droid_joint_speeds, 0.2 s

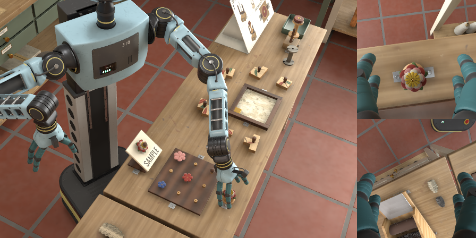R joints 34 87 -8 119 -79 114 123, 353 -386 327, 0 0 -100, 0 100 0, 112, tips 19 -66 131, 19 66 131, -19 66 131, -19 -66 131. L joints 80 12 -105 49 -111 58 -24, 680 146 70, 42 14 -90, 31 -95 0, 112, tips 19 66 131, 19 -65 131, -19 -66 131, -19 66 131. Torso joints 750. Base. Camera 1248 -692 1508, -50 46 -74, 61 79 8

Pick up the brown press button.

[0.00, 0.01, 0.00, 0.00, 0.01, -0.01, 0.00, 0.00, 0.000, 0.000, 0.000, 0.000, 0.000, 0.000, 0.000, 0.000, 0.000, 0.000, 0.000, 0.000, 0.09, 0.17, -0.02, 0.35, -0.05, 0.08, 0.16, 0.18, 0.000, -0.050, 0.000, 0.000, 0.050, 0.000, 0.000, 0.050, 0.000, 0.000, -0.044, 0.000, 0.000, 0.000, 0.000, 0.00]
